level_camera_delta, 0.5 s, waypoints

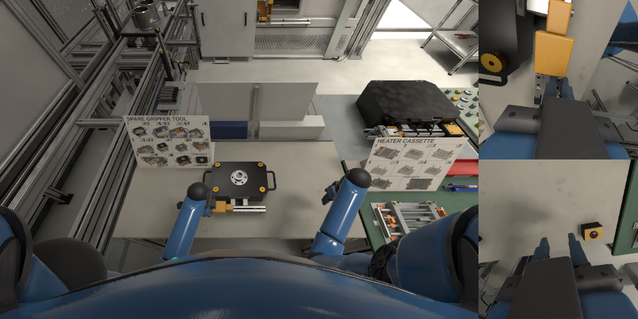R 399 775 270, 0 100 0, 100 0 0, 40. L -143 824 243, 0 100 1, 1 1 -100, 12. Base. Head 0 58. Camera 907, 0 85 53, 100 0 0

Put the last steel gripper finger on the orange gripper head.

R499500503500500500500 L499505500499500500513 B500500500 E500500
